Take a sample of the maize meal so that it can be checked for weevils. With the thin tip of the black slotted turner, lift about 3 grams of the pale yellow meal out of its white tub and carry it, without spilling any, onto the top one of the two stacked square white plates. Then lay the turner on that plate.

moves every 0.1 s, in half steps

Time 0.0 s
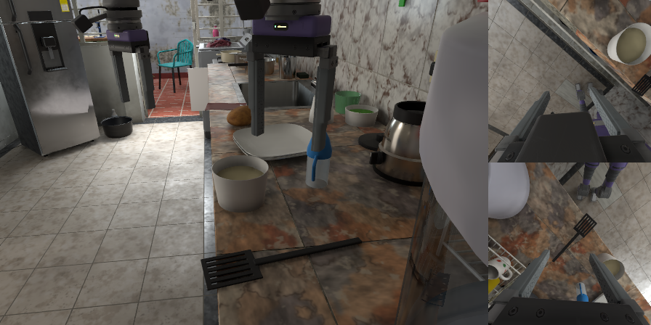C526 R511542347500600500423500564080e441491272 L441548419500600500577500436080e379494337

R500500500500500500497
R501504501499502501500 L494500506
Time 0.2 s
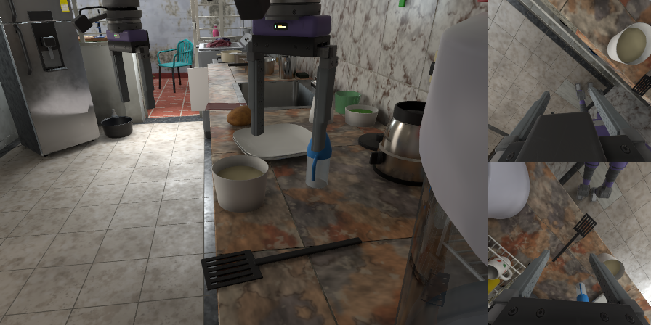C526 R511542347500600500423500564077e441491272 L441548419500600500577500436080e379494337

R507512504497506503487 L483500514
R514524509496512504500 L467500527
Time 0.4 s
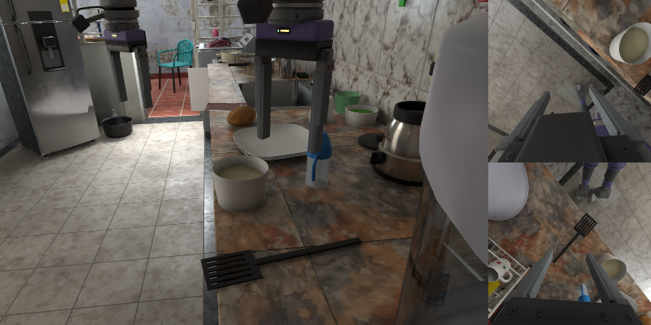C526 R512543348499600499425500566067e442491273 L439548421500600500577500436080e379494337

R524538513491518508488 L450500541
R531548517489524511500 L437500553
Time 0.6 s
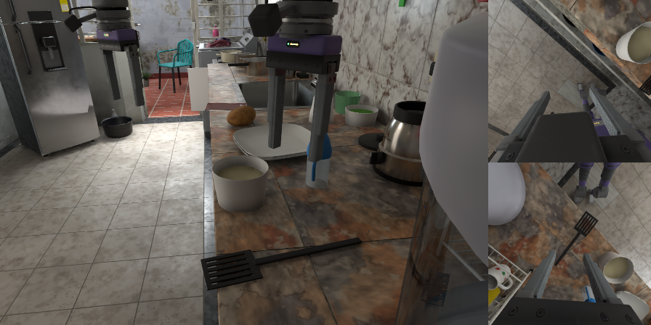C526 R515548349495600495430500572055e445492277 L433548426500600500577500436080e379494338

R534554520487528513490 L429500562
R535558521489528514500 L425500563
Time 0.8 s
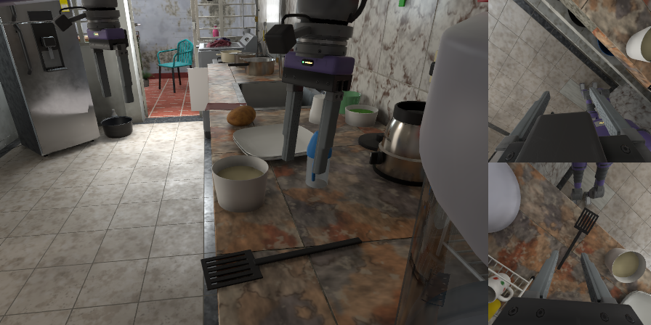C526 R519554351489599492439500579045e451495282 L425548433500600500577500436080e378494340

R535560521490530515495 L423502562
R537560523490530515500 L432500556
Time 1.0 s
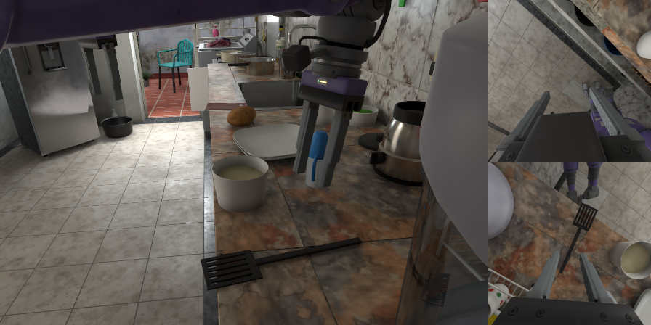C526 R523561354482598490448500585040e457498287 L416548439500600500577500436080e378495343

R537560523490530515500 L442500549
R534566523491528517500 L459500535
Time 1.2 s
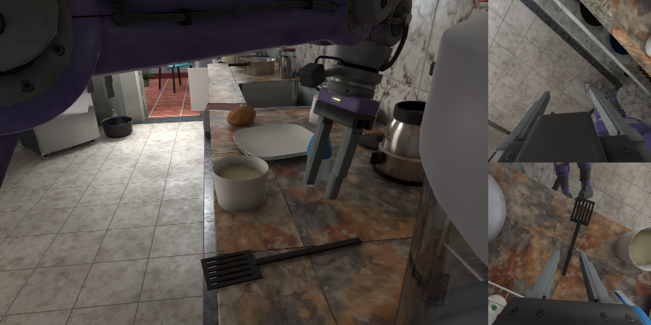C526 R526567356475596488458500591040e464503292 L411548444500600500577500436080e378496347

R528572520493526516500 L476500518
R520576511496522513500 L490500507
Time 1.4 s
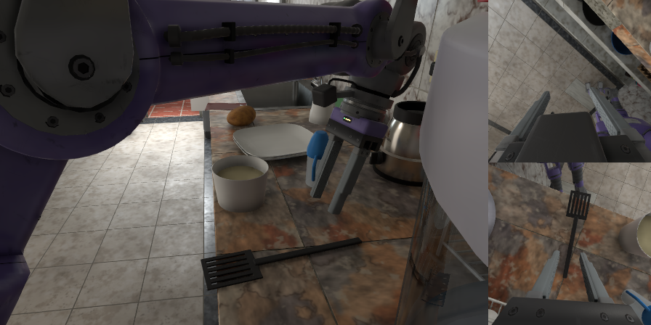C526 R529576358468594489467500594040e470508297 L409548446500600500577500436080e378497348

R510580507499516510500
R504574504499512507500
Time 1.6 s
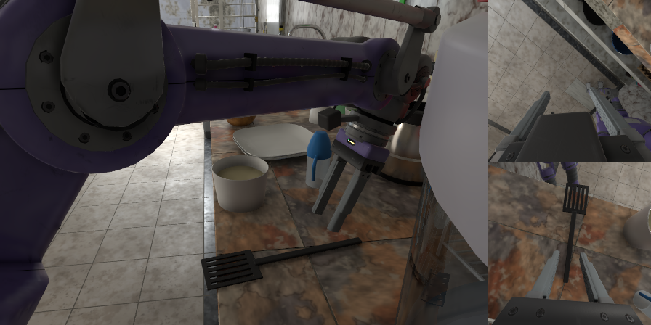C526 R530585359464593490472500596040e473511298 L409548446500600500577500436080e378497348

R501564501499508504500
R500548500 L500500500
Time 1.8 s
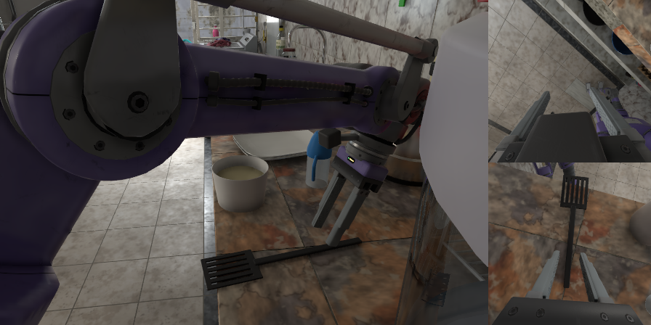C526 R530591359463592490474500597040e475513299 L409548446500600500577500436080e378497348

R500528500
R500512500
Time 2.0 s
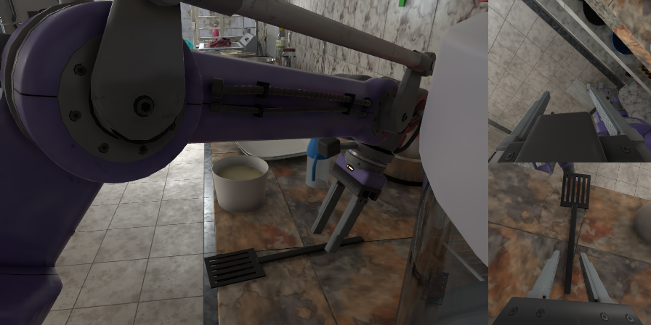C526 R530593359463592490474500597040e475513300 L409548446500600500577500436080e378497348

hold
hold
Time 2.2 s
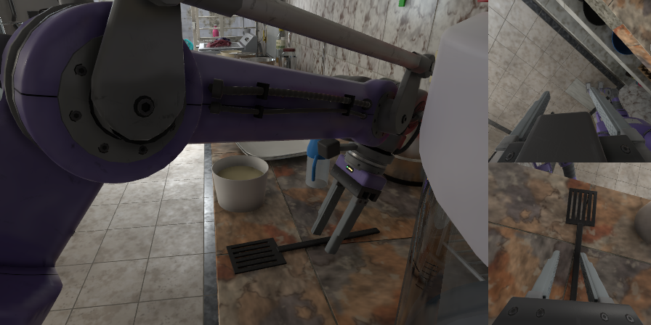C526 R530594359463592490474500597040e475513300 L409548446500600500577500436080e378497348

R501500501
R508498506500502500500
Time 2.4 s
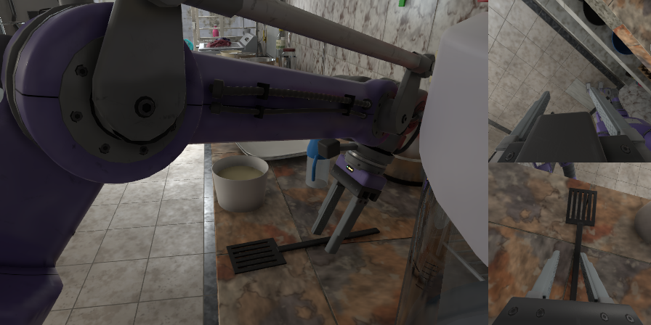C526 R530593359463592490474500597040e475513300 L409548446500600500577500436080e378497348

R515496510
R524498516
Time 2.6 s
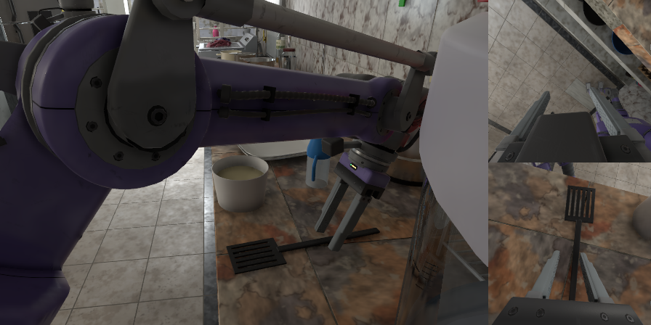C526 R532593361463592491475500597040e477515301 L409548446500600500577500436080e378497348

R530500519500502500500
R524502516
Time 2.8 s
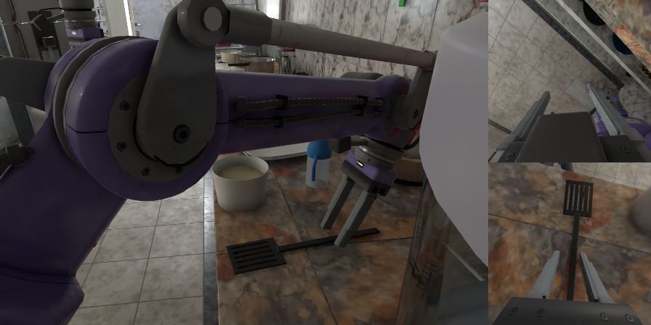C526 R536593363463592491476500597040e479518303 L409548446500600500577500436080e378497348

R515504510
R508502506
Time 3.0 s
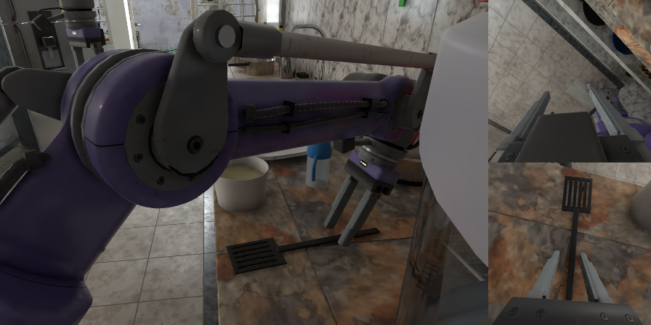C526 R537594364463592491476500597040e481520304 L409548446500600500577500436080e378497348

hold
R501500501
hold
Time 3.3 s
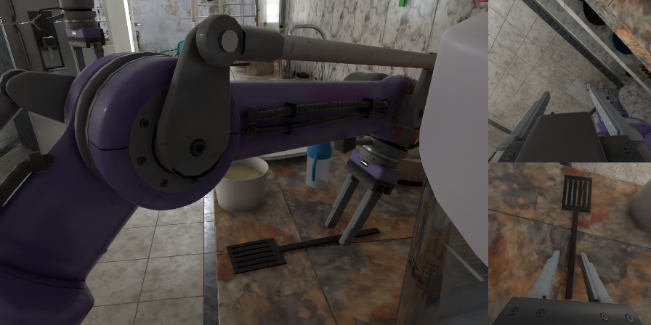C526 R537594364463592491476500597040e481521304 L409548446500600500577500436080e378497348

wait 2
R503502503
R507502504
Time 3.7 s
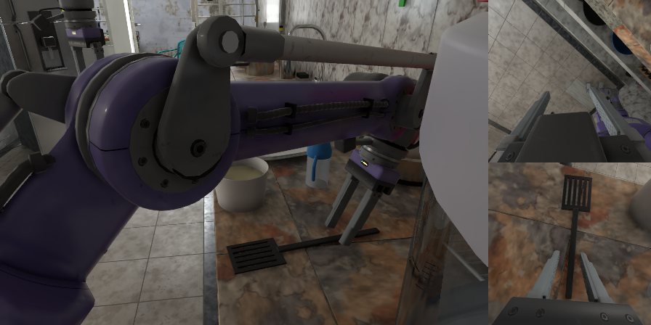C526 R538594364463592491476500597040e481521304 L409548446500600500577500436080e378497348

R510502507
R511502509
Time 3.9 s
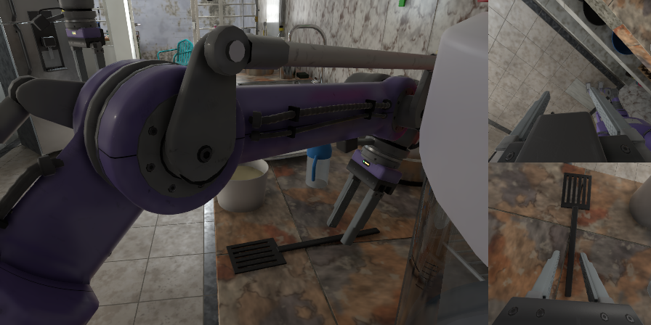C526 R539594365463592491476500597040e482522305 L409548446500600500577500436080e378497348

R511502509
R508502506
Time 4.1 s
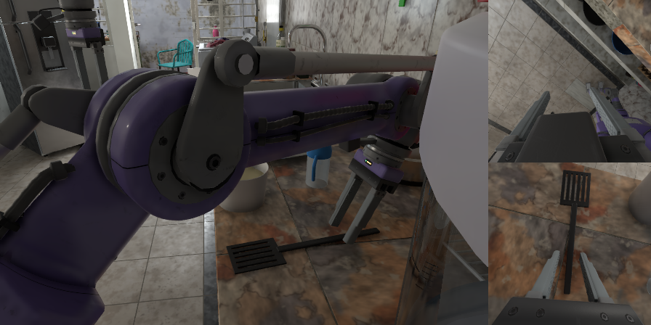C526 R540594366463592491476500597040e483524306 L409548446500600500577500436080e378497348

R506500503
hold
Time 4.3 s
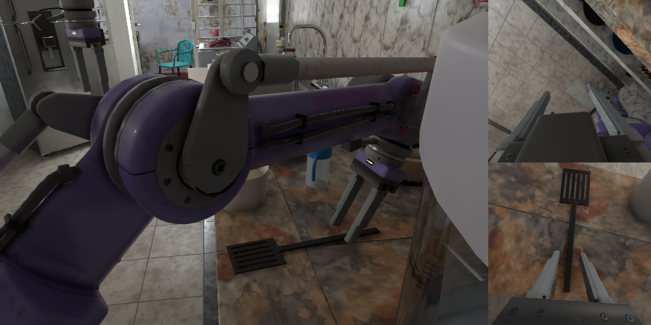C526 R541594366463592491476500597040e484525306 L409548446500600500577500436080e378497348

R500500500
hold
hold
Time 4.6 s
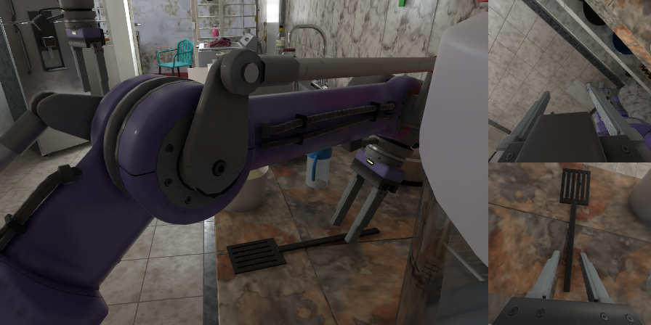C526 R541594366463592491476500597040e484525306 L409548446500600500577500436080e378497348

R500506500
R500510500
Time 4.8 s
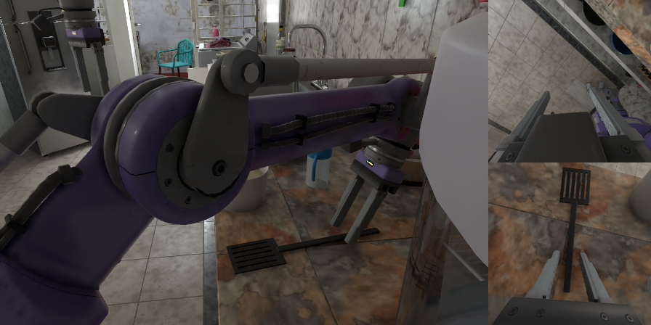C526 R541595366463592491476500597040e484525306 L409548446500600500577500436080e378497348

R500512500
R500512500
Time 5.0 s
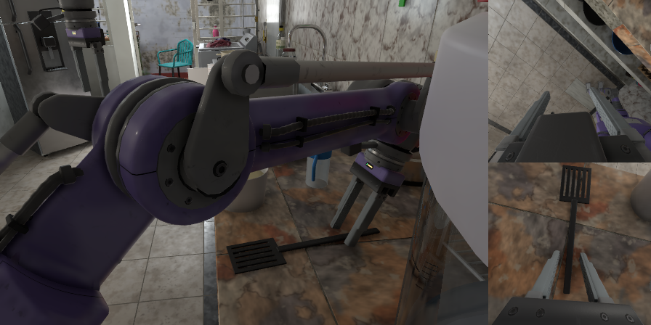C526 R541596366463592491476500597040e484525306 L409548446500600500577500436080e378497348

R500512500
R500510500
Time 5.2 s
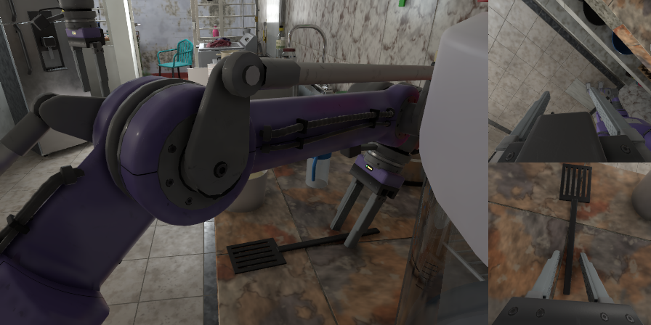C526 R541597366463592491476500597040e484525306 L409548446500600500577500436080e378497348

R500500500
hold
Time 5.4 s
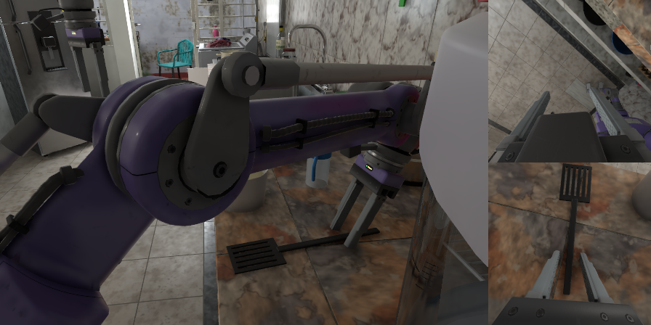C526 R541597366463592491476500597040e484525306 L409548446500600500577500436080e378497348

hold
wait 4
R500498500500500500460
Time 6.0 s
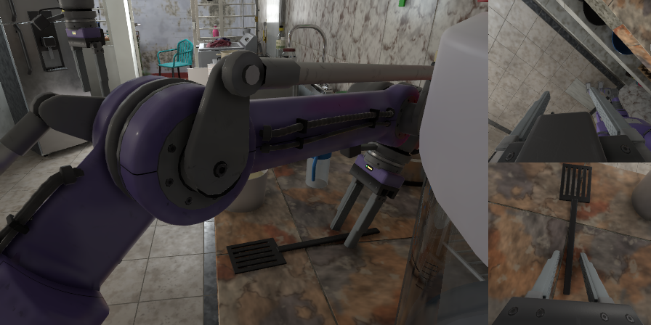C526 R541597366463592491476500597040e484525306 L409548446500600500577500436080e378497348

hold
hold
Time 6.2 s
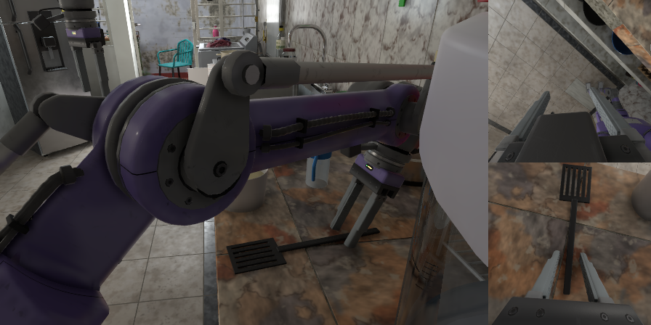C526 R541596366463592491476500597040e484525306 L409548446500600500577500436080e378497348

hold
hold
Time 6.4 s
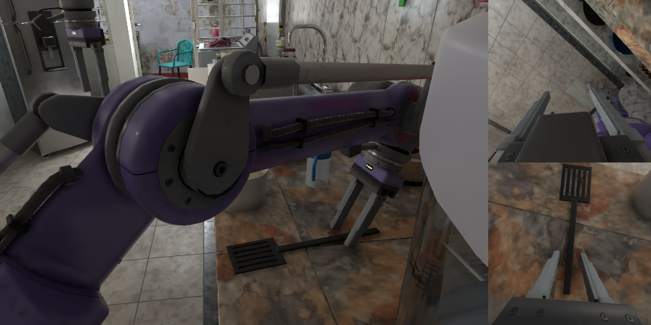C526 R541596366463592491476500597039e484525306 L409548446500600500577500436080e378497348

hold
hold
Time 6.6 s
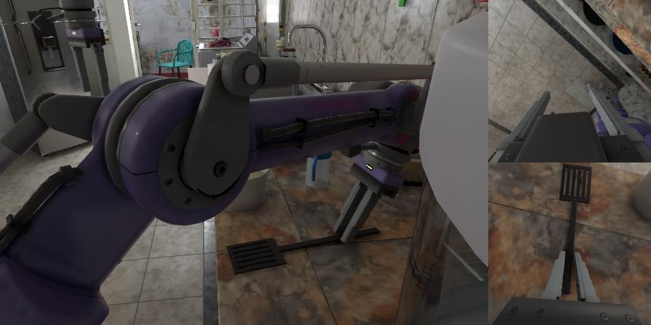C526 R541596366463592491476500597014e484525306 L409548446500600500577500436080e378497348

hold
hold
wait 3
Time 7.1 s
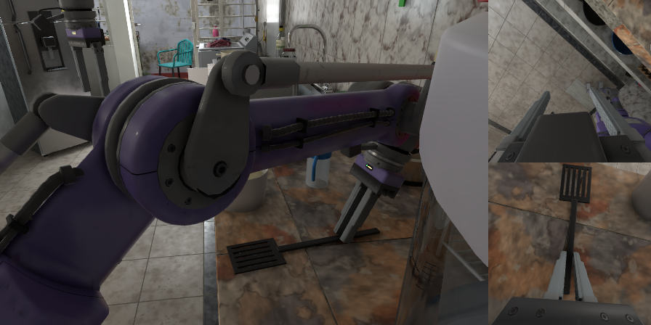C526 R541596366463592491476500597013e484525306 L409548446500600500577500436080e378497348

R499494501
R494484503500496500500
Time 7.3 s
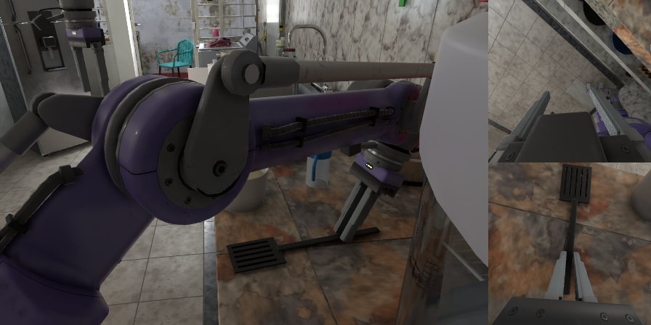C526 R540596366463592491476500597013e484525306 L409548446500600500577500436080e378497348

R487472504501490499500
R483464506500484497500
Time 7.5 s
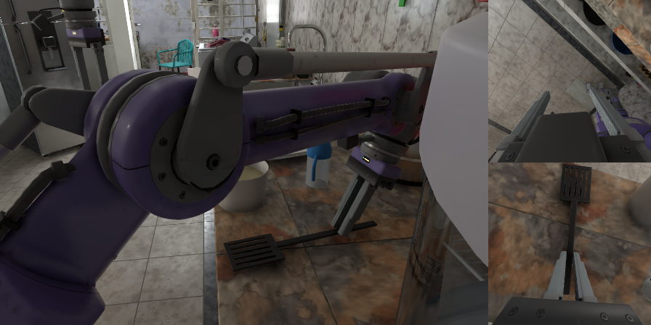C526 R539592367464593490471500596013e483524306 L409548446500600500577500436080e378497348

R474462508501476496500
R469464511501470496500
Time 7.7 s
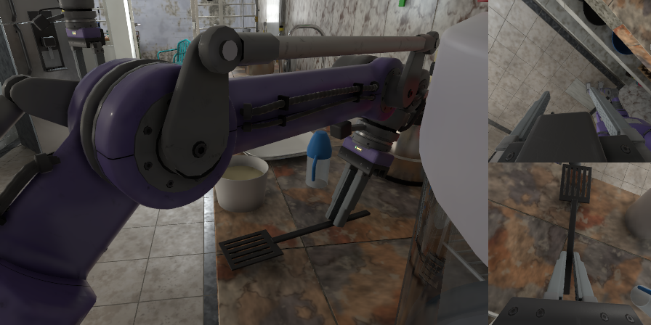C526 R536588368467594487461500592013e480522306 L409548446500600500577500436080e378497348

R463466514503466494500
R462468513504464496500
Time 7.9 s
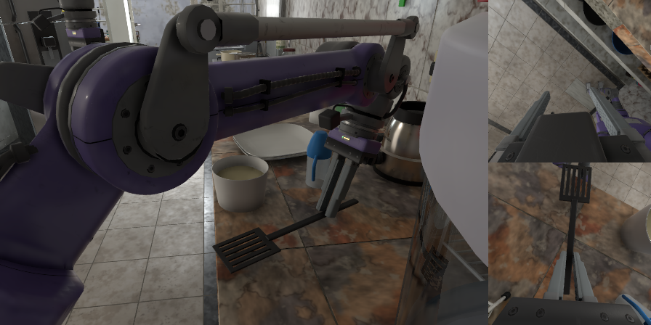C526 R532585369471594484449499586013e477519306 L409548446500600500577500436080e378497348

R460470514504462496500
R462472515503464494500
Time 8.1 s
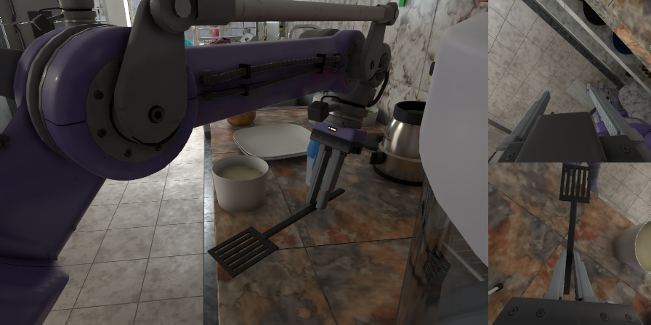C526 R528581371476595481438499578013e473516306 L409548446500600500577500436080e378497348

R462472515503464494500
R463472514504464496500
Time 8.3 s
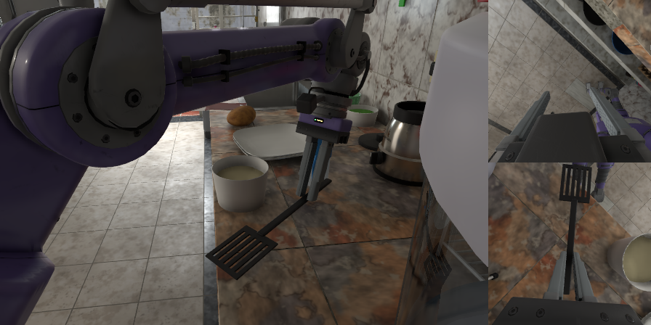C526 R523578373480596480427500569013e470514306 L409548446500600500577500436080e378497348

R462472515506464497500
R462472515507464499500
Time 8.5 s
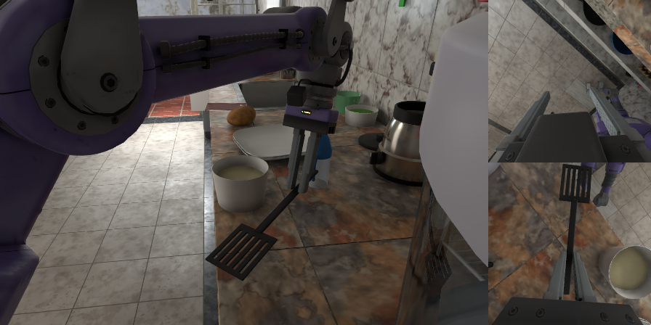C526 R519575374484597479419499558013e467511305 L409548446500600500577500436080e378497348

R460472517507464499500
R460474517507464499500
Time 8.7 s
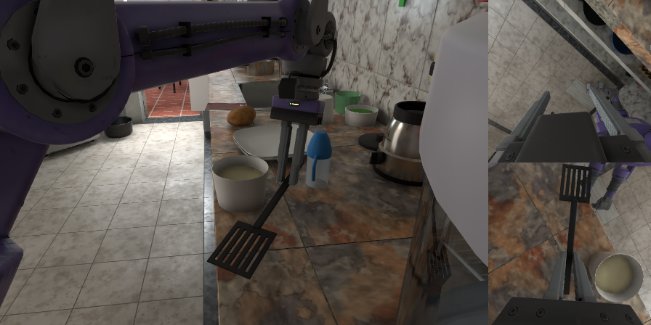C526 R515572376488597480411498546013e463509304 L409548446500600500577500436080e378497348

R460474517506464497500
R460472517506464497500
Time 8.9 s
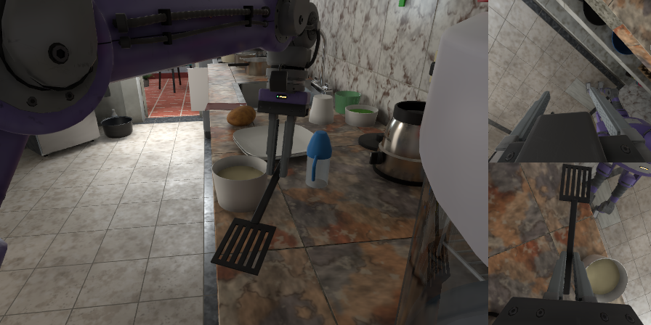C526 R511569378492598481406498533013e460507303 L409548446500600500577500436080e378497348

R460472517507464499500
R460474517507462499500
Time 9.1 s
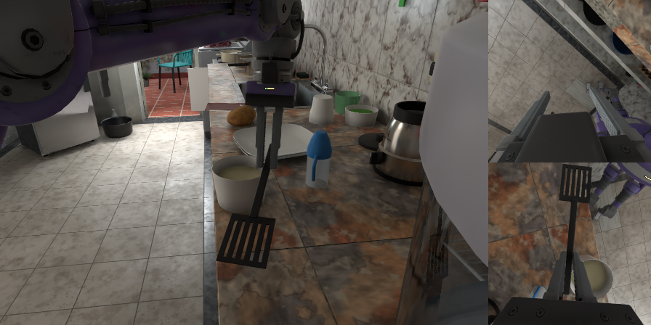C526 R506566380495598483402498520013e458505301 L409548446500600500577500436080e378497348

R460474517507462499500
R460472517507464499500
